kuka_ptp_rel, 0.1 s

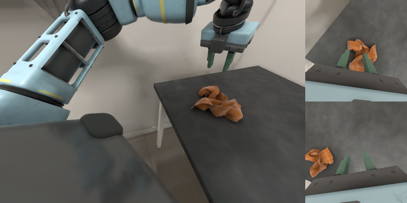R joints 154 38 -93 92 -83 87 54, 616 -185 152, 34 9 -94, 3 -100 -8, 40. L joints 155 32 -95 89 -82 84 58, 618 139 153, 34 -9 -93, -3 -100 9, 40. Torso joints 217. Base. Head 46 46. Camera 228 58 315, 49 50 -72, 72 -70 0

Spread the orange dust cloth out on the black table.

R: PTP_REL {A1 -0.03, A2 -0.03, A3 -0.01, A4 -0.06, A5 0.00, A6 -0.01, A7 -0.04}
L: PTP_REL {A1 -0.03, A2 -0.02, A3 -0.01, A4 -0.06, A5 0.00, A6 -0.01, A7 -0.04}
SET_base({forward -0.8, left 0.0, turn_left 0.30})
